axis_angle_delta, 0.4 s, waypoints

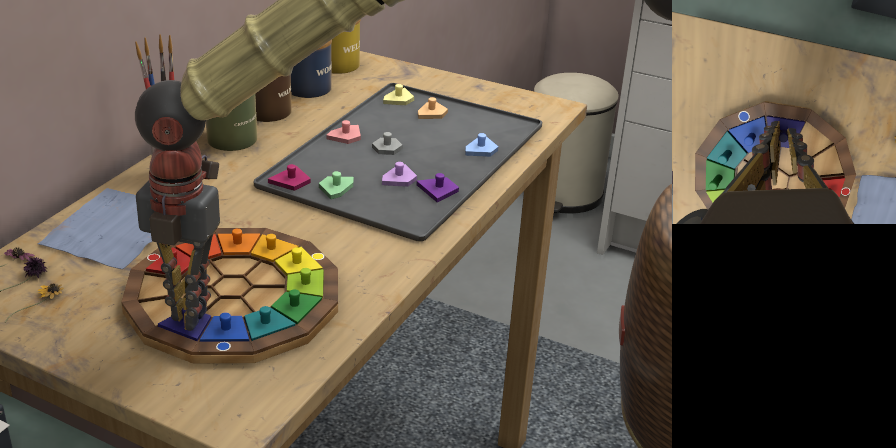R 770 187 896, 1 0 -100, 99 -11 1, 12. Base. Camera 339 1233 1721, 18 -83 -53, -98 -21 0

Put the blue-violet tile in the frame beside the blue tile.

position: 0.0 0.0 0.1; rotation: -0.71 0.70 -0.01 0.1; gripper: 2.7
base: 0.0 0.0 0.0
